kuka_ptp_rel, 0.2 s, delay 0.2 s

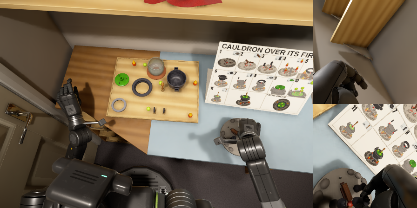R joints 133 113 -105 132 62 -84 24, 333 -501 64, -4 -24 -97, 98 -19 0, 3, tips 15 35 124, 16 59 125, 7 46 63, -10 43 56, -22 41 51. L joints 17 14 -21 133 -59 -47 53, 520 213 154, 94 26 -24, -23 -9 -97, 22, tips 15 -21 124, 15 -72 125, 7 -43 74, -10 -40 66, -22 -39 60. Torso joints 186. Base. Camera 120 -179 927, 37 4 -93, 1 -100 -4

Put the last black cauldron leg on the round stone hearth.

R: PTP_REL {A1 1.01, A2 1.87, A3 -0.72, A4 -0.49, A5 -0.64, A6 0.22, A7 -1.89}
R: GRIP(0.0)
L: PTP_REL {A1 0.08, A2 0.01, A3 -0.01, A4 0.08, A5 0.10, A6 -0.07, A7 -0.12}
L: GRIP(22.4)
